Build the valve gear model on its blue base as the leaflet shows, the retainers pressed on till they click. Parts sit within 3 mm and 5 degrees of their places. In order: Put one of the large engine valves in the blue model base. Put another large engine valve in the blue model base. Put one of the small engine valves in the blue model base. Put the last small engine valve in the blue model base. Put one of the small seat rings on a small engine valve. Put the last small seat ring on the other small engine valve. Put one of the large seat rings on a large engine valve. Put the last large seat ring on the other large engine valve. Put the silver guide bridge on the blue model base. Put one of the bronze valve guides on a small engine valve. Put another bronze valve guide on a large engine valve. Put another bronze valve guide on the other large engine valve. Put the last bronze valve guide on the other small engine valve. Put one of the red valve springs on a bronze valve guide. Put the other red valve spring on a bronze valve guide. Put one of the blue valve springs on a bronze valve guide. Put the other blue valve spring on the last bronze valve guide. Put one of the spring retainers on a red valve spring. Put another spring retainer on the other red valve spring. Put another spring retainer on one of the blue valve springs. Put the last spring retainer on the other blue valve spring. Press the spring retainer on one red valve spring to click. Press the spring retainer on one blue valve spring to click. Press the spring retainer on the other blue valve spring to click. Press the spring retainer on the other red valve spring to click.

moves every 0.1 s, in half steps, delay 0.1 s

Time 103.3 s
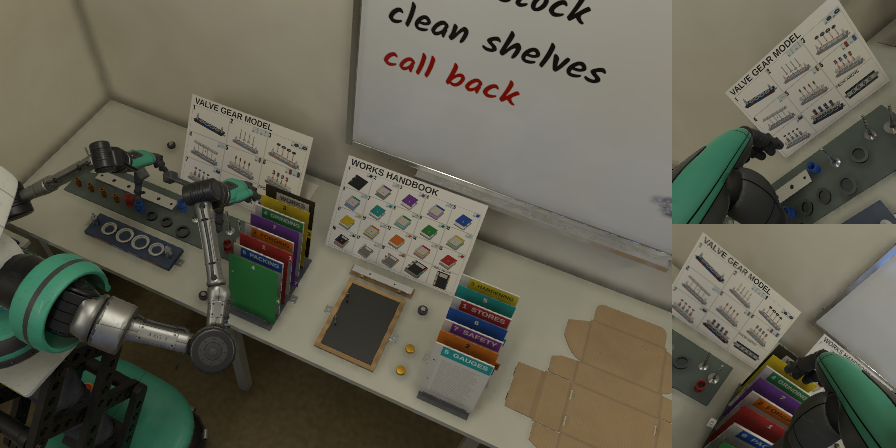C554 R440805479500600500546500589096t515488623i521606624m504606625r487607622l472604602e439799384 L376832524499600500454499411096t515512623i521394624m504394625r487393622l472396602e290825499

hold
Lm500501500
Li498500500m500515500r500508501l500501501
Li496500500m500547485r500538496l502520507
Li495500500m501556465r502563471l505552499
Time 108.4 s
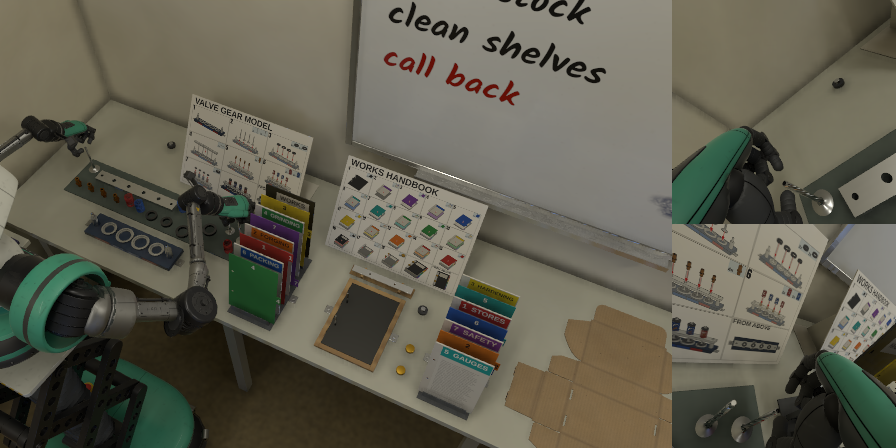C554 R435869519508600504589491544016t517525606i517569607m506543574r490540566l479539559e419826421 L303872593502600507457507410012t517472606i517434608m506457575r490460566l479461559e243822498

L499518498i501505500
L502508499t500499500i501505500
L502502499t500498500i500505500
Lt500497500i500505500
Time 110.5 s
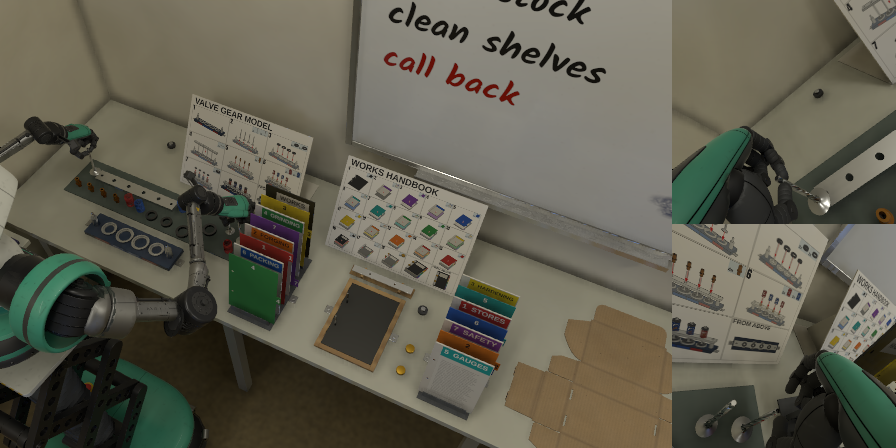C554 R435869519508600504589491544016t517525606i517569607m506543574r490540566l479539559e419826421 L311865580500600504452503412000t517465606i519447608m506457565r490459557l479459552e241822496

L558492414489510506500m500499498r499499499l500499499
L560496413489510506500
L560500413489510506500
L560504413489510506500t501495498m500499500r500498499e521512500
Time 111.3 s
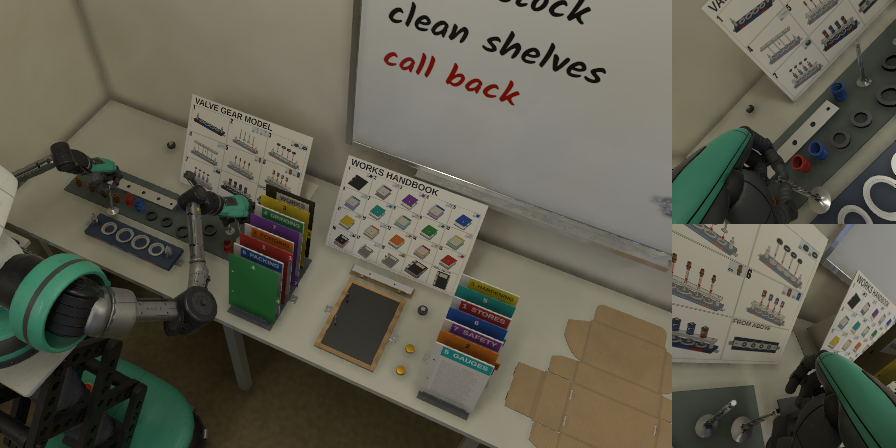C554 R435869519508600504589491544016t517525606i517569607m506543574r490540566l479539559e419826421 L336866542491599490441487421000t518464606i519447608m506455563r490457556l478458551e247828494

L549514430494508506500
L537514443493506504500
L525510462495506503500
L515508478
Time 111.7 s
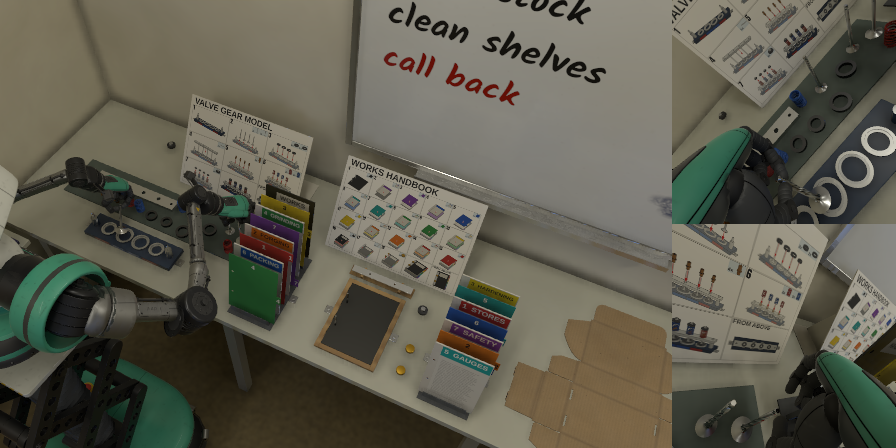C554 R435869519508600504589491544016t517525606i517569607m506543574r490540566l479539559e418826421 L345869528487598486437481425000t518464606i519447608m506455563r490457556l478458551e255832493

L506504490
hold
hold
hold
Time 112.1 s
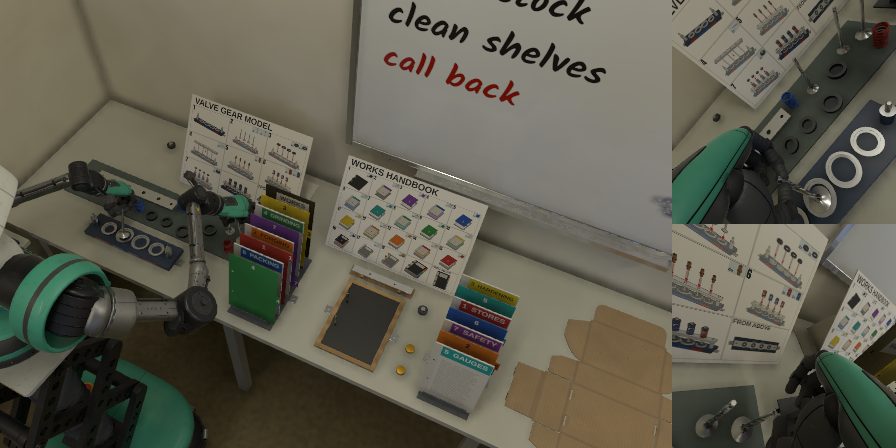C554 R435869519508600504589491544016t517525606i517569607m506543574r490540566l479539559e418826421 L346870526486598485436480426000t518464606i519447608m506455563r490457556l478458551e256833492

L500506500
L501514502501502502500
L500514500
L501508502
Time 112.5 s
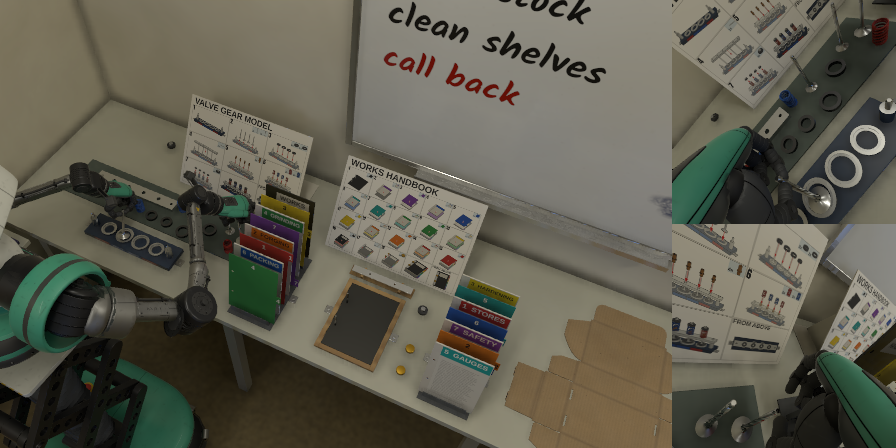C554 R435869519508600504589491544016t517525606i517569607m506543574r490540566l479539559e418826421 L346872526485598486436480426000t518464606i519447608m506455563r490457556l478458551e256833492

L502504504502498499500
L502500504505498497500
L495498496513500491500
L488498486518500483500
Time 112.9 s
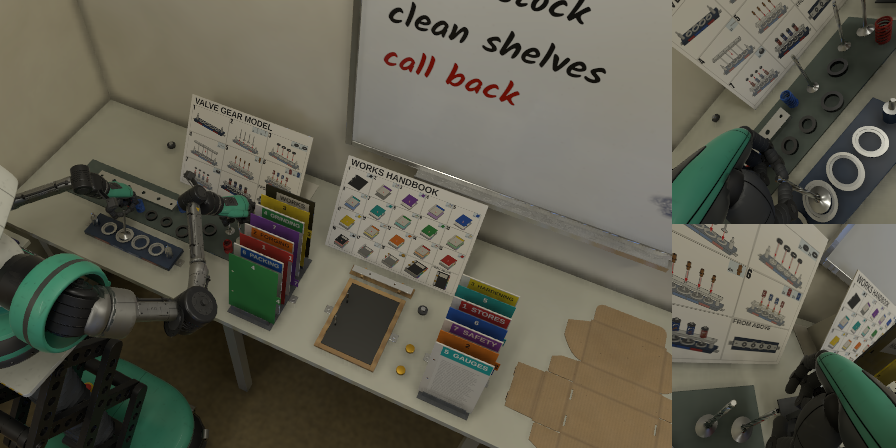C554 R435869519508600504589492544016t517525606i517569607m506543574r490540566l479539559e418826421 L347873526487599489436483425000t518464606i519447608m506455563r490457556l478458551e256833492

L482498480522500481500
L483500482522500481500
L490502485516500487500
L494502489509500491500
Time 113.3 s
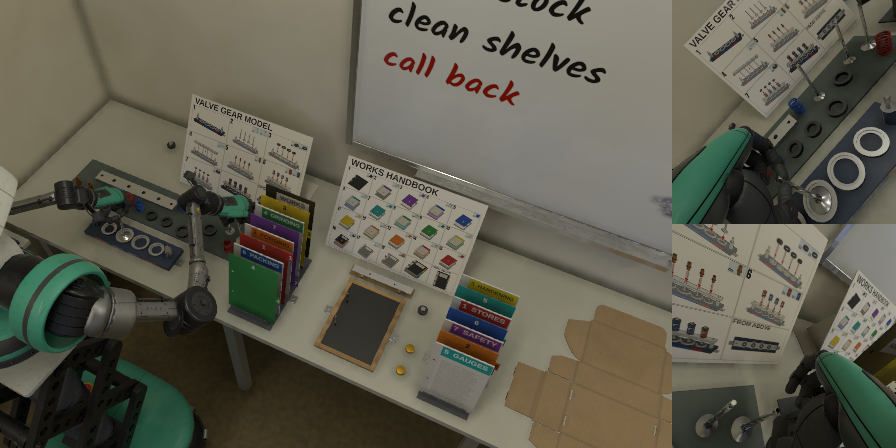C554 R435869519508600504589491544016t517525606i517569607m506543574r490540566l479539559e418826421 L344873523501600504435503424000t518464606i519447608m506455563r490457556l478458551e246834486

R500500500
hold
hold
R497510499t500502500i500498500 L500498500t501497499
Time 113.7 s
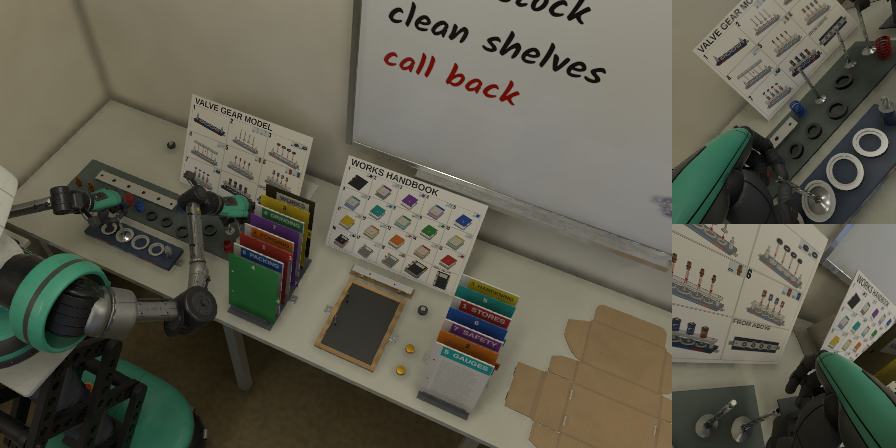C554 R435869519508600504589491544016t517525606i517569607m506543574r490540566l479539559e419826421 L344873523503600506435507425000t518464606i519447608m506455563r490457556l478458551e242833484

R497522499t500505500i500496500 Lt500499499i500501499
R497528499i500495500 L500498500t500501500i500499500
R499526498i500495500 L500496500t500501500
R499518498i500495500 L500488500t500502500i500498500
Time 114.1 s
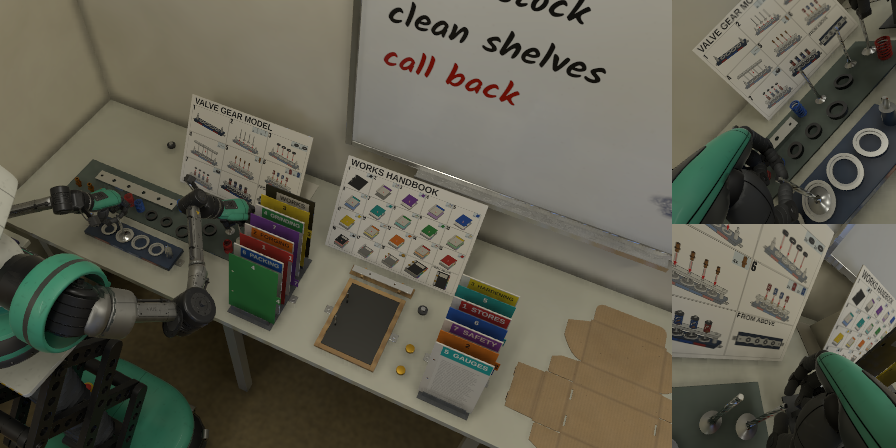C554 R435874519508600504589492544009t517529606i518565607m506543574r490540566l479539559e418827421 L344873523503600506435507424000t518466606i519446608m506455563r490457556l478458551e243833484

R500510500t500501500i500495500 L499478503t500503501i500498500
Rt501502500i501495500 L500464512501502502500t500506500i499493500m500501502r500501501l500501501
Rt501503500i501495500 L498458526499506503500t499510500i498487500m500501505r500501502l500500503
Rt500504500i500495500 L499456548498510501500i498488499m500502507r500502506l500501504
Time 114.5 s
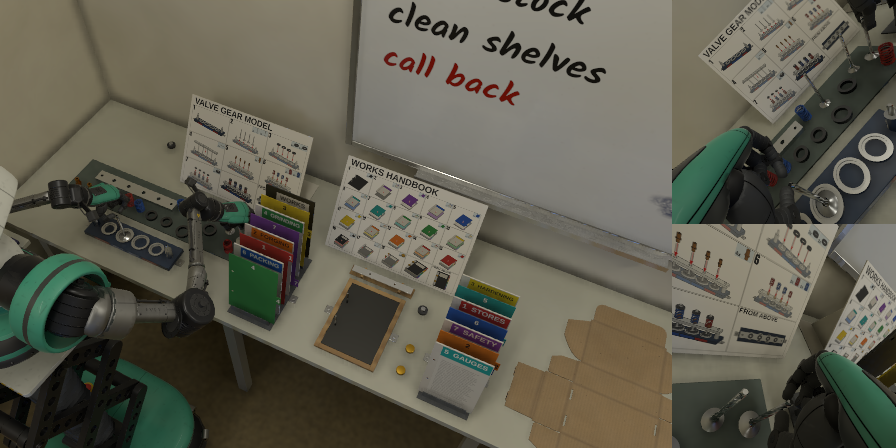C554 R435876519508600504589491544005t517532606i518559608m506543574r490540566l479539559e417828421 L344867524503600507434507425007t518470607i519442608m506455564r490458556l478459551e243833485

Ri500495500 L496462568498512501500t499504500m500501507r500501504l501503504e504470541
Rt500503500i501495500 L496474584496514502500t500499500m500500506r500503504l501502505e510468543
R500498500498500501500t500503500i501495500 L497486595496516502500r500502503l500500503
Rt500499499i500499499 L496492602496518502500r500501503l500499503
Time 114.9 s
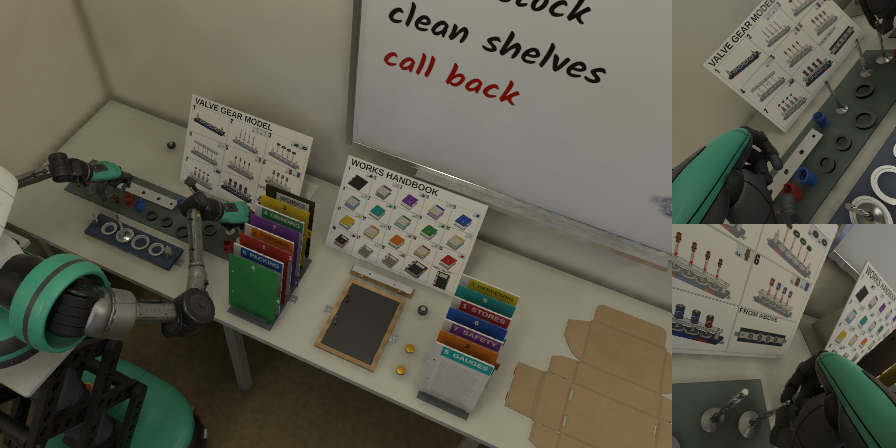C554 R435876519508600504589492544000t517535607i519554608m506543574r490540566l479539559e417828420 L343860540502600504427504432016t517475607i517431608m506457572r490460562l479461557e244827493

Rt500502498i500498498m500500499r500500499l500500499 L497496599497516504500m500500501r500500502l500500502
Rt501504497i501497497m500500497r500500497l500500497 L498496588497514504500r500500502
Rt501504498i501497498 L497496570498512501500r500499502
Rt501504499i501496498m500500497r500500497 L497496549500510500500
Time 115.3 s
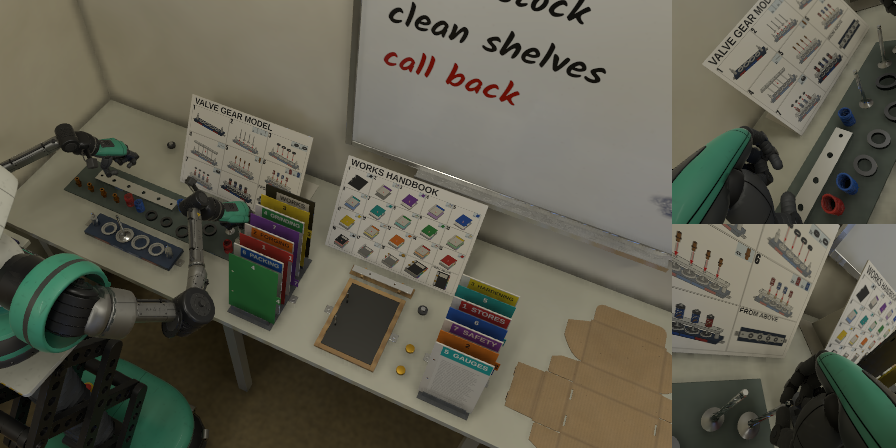C554 R435876519507600503589492544000t518535605i519553608m506543572r490540564l479540558e417828421 L342860560499600501419500441015t517475607i517431608m506457574r490461565l478461559e251822501

Ri500495498m500500497r500500497l501500498 L498498530l501500500
Rm500500497l501501498 L499500514
Rt500504498m500500497r500500497l501501498 L500500504500500500500
Rt500505498m500500497r500500497l500500498
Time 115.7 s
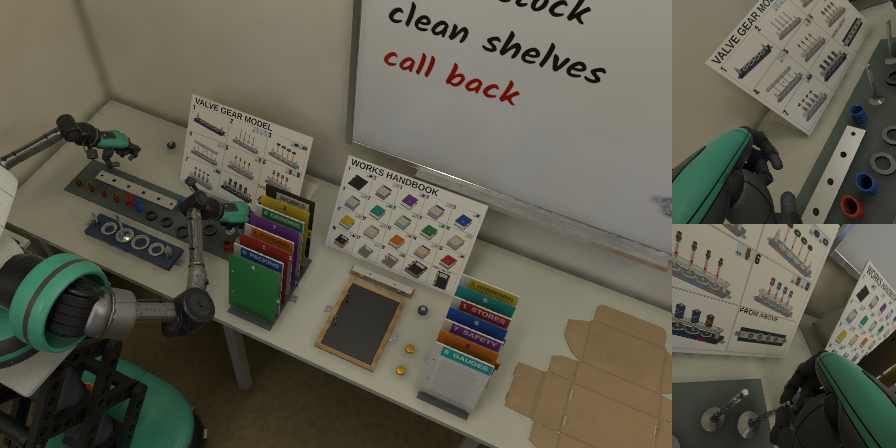C554 R435876519507600503589492544000t518535606i519553608m506543569r491540561l479540555e417828421 L342859566499600501417500444015t517475607i517431608m506457574r490460566l479461559e255820504

hold
R500498500m500500497r499501497l500500498
R497486499e509492500
R493468499501498502500
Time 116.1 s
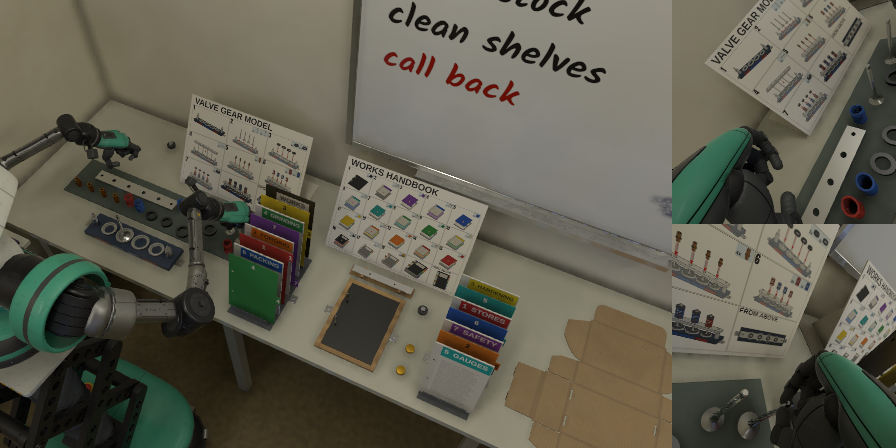C554 R435875519507600503589492544000t517535606i519553608m506543565r490540558l479540553e417827421 L342859566499600501417500444015t517475607i517431608m506457574r490460566l479461559e255820504

R486444499501494502500m500501498r500501499l500501499
R477428499498490501500
R454432500496484505500
R436450500495478507500m500501499r500501499l500501499
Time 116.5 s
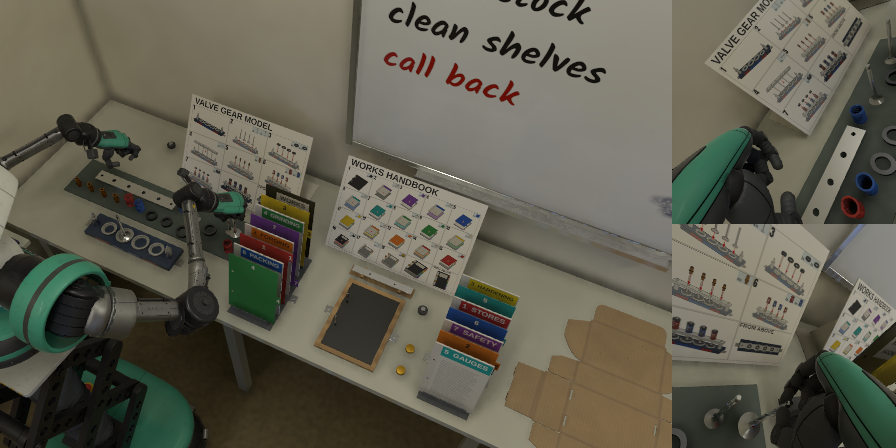C554 R430863519506600503587493549000t517535606i519553608m507544563r490541557l478541552e420825421 L342859566499600501417500444015t517475607i517431608m506457574r490460566l479461559e255820504

R420478500495472507500
R410498501492468507500
R402512501492466507500e489506508
R402516501493464508500
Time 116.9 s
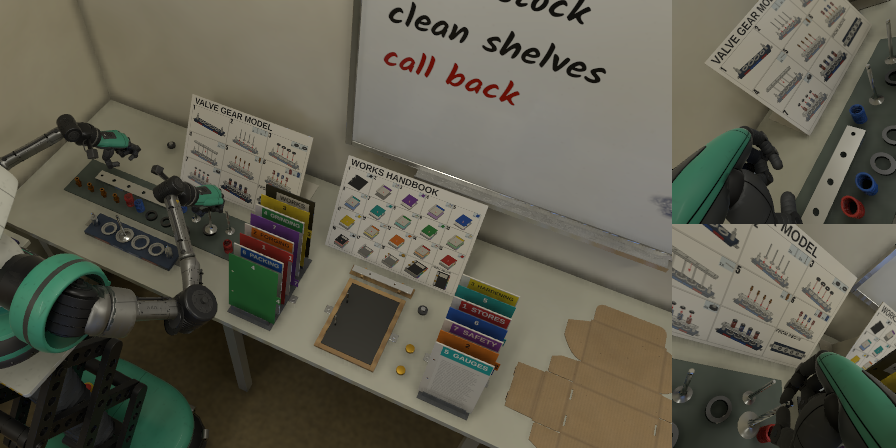C554 R412859519501600499574500567000t517535606i519553608m507545562r490542556l478542551e419825422 L342859566499600501417500444015t517475607i517431608m506457574r490460566l479461559e255820504

R402516501493464508500
R402516501492466507500
R402516501491466505500
R402516501489466506500
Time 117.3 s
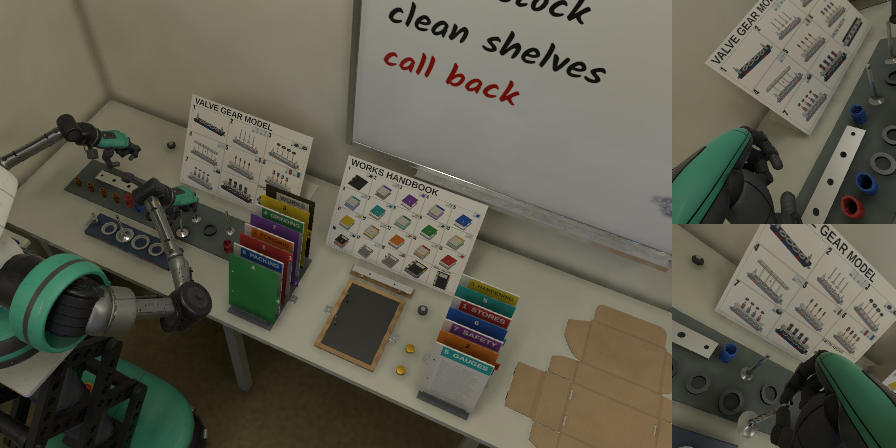C554 R391863520497600493554507584000t517535606i519553608m507545562r490542556l478542551e415827425 L342859566499600501417500444015t517475607i517431608m506457574r490460566l479461559e255820504

R402516501489466506500
R402516501491466505500
R410516501492468502500e472500531
R423516501492472502500
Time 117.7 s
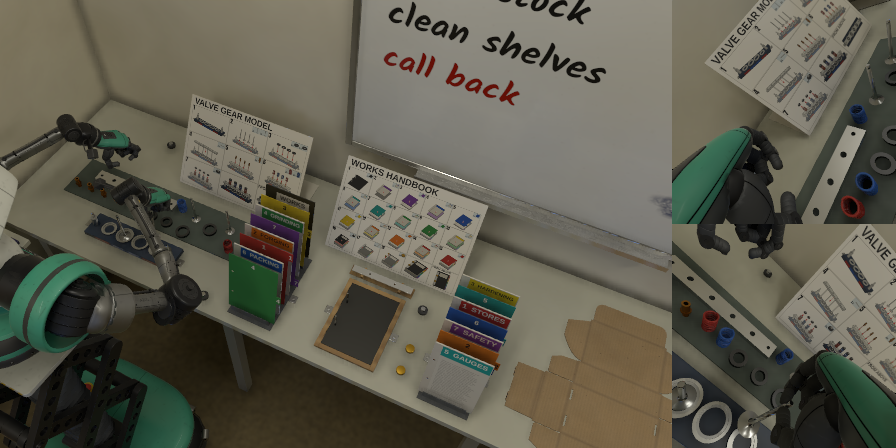C554 R370867520496599485531516594000t517535606i519553608m507545562r490542556l478542551e408829430 L342859566499600501417500444015t517475607i517431608m506457574r490460566l479461559e255820504

R445514500495482503500
R468510499496490502500
R486506499
R496502500501498502500
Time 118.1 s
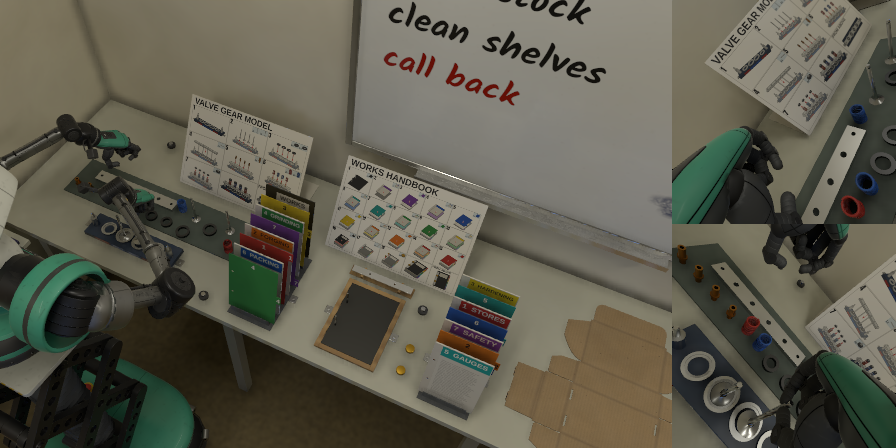C554 R360870520498598480519520596000t517535606i519553608m507545562r490542556l478542551e403829435 L342859566499600501417500444015t517475607i517431608m506457574r490460566l479461559e255820504

hold
hold
R502504499
R502512499499500498500
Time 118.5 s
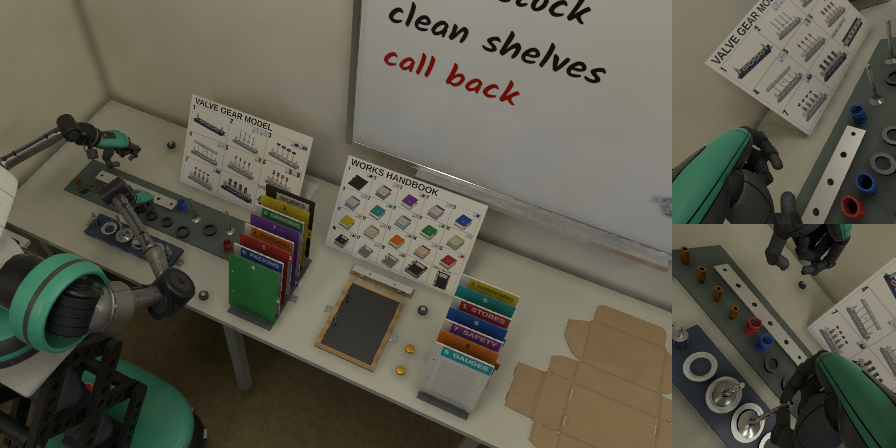C554 R359870520497598481518519596000t517535606i519553608m507545562r490542556l478542551e403829435 L342859566499600501417500444015t517475607i517431608m506457574r490460566l479461559e255820504

R502514499
R500508500
R502504504503500501500
R502500504506500499500
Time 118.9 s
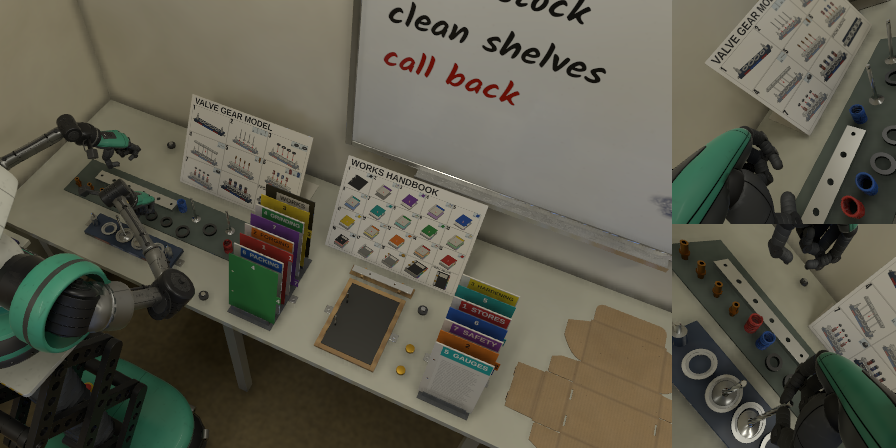C554 R360873520498598481519519596000t517535606i519553608m507545562r490542556l478542551e403830435 L342859566499600501417500444015t517475607i517431608m506457574r490460566l479461559e255820504

R499498494516500496500
R496498484525500496500
R496500477528500496500
R496500475528500496500
